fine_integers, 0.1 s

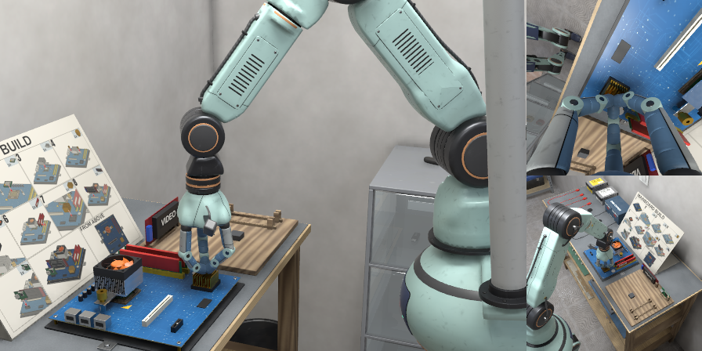R 414 168 54, 0 0 -100, 100 -4 0, 0, tips 0 -7 141, 5 2 141, -6 2 141. Base. Camera 2 1193 605, 27 -91 -32, -96 -28 0
41377,16783,5425,22642,21769,65,0,0,-693,14129,456,243,14135,-556,192,14129,0,0,0

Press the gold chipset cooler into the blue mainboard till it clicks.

41466,16726,6725,22610,21741,127,1443,0,-1645,14688,1356,788,14704,-1357,836,14700,20,1,0
